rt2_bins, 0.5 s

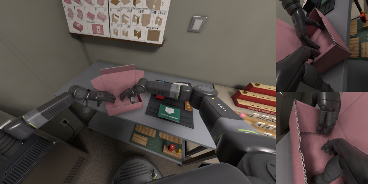R 526 -33 816, 1 0 -100, 57 82 1, 79, tips 15 0 124, 21 94 126, 4 94 125, -13 95 122, -28 95 107. L 527 121 833, 23 3 -97, -17 99 -1, 96, tips 15 12 123, 21 -98 126, 4 -106 125, -12 -107 121, -28 -104 102. Base. Head -12 44. Camera 91 -17 1382, 67 -15 -73, -21 -98 1

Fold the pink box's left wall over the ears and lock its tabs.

0 128 128 128 128 128 128 45 128 128 128 128 128 128 128 128 128 128 128 128 128 128 128 132 131 125 128 127 118 0 128 128 128 128 128 128 128 128 128 128 128 128 128 128 128 128 128 128 128 128
